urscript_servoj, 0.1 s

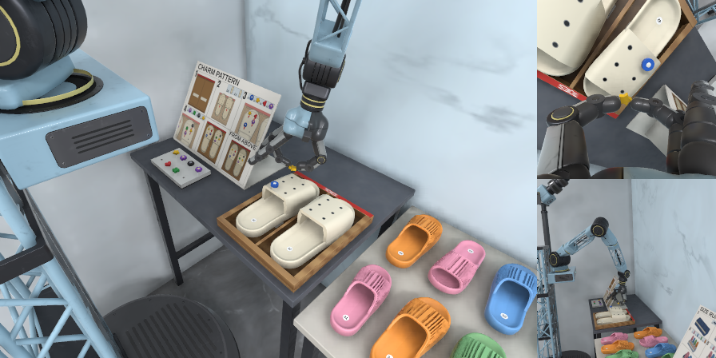R joints 43 57 36 119 127 -36 83, 534 -92 893, -20 9 -98, -61 77 20, 14, tips 0 -21 158, 30 111 169, 0 17 160, -30 100 173. Torso joints 670. Camera -1 -584 1399, 53 59 -61, 75 -67 1
servoj([0.7548, 0.9998, 0.6346, 2.0783, 2.2172, -0.6366, 1.4545])
rq_move(231)
set_thumb([0.000, -0.021, 0.158])
set_index([0.030, 0.111, 0.169])
set_middle([0.000, 0.017, 0.160])
set_ring([-0.030, 0.100, 0.173])
set_torso([0.670])

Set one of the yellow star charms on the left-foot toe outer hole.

servoj([0.7496, 1.0005, 0.6301, 2.0798, 2.2101, -0.6301, 1.4577])
rq_move(255)
set_thumb([0.000, -0.018, 0.157])
set_index([0.030, 0.112, 0.168])
set_middle([0.000, 0.013, 0.158])
set_ring([-0.030, 0.101, 0.173])
